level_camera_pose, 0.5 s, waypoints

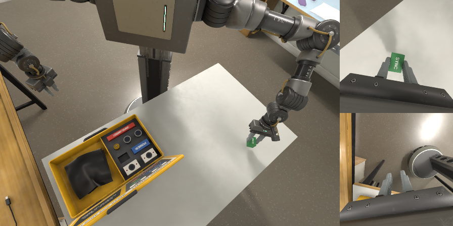R -506 726 482, 0 100 0, 40 0 92, 24. L 496 796 287, -7 96 -29, -97 0 24, 33. Camera 875, 8 88 47, 100 -9 0
R374681371500600500540500592024 L624699322493596471403500524033

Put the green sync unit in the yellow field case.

R373681371500600500540500592024 L592691321491596473405500531000
